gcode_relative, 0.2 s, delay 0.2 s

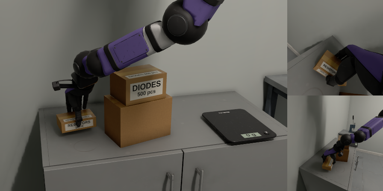R 442 344 53, 0 0 -100, 99 16 0, 65, tips 16 8 122, 21 89 123, 4 88 123, -12 88 119, -28 85 106. Camera -645 436 559, 89 -26 -37, -27 -96 2

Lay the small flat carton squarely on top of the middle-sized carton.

G91 G1 X-0.2 Y-0.1 Z17.4 A0.0 B0.0 C0.0 S50.3
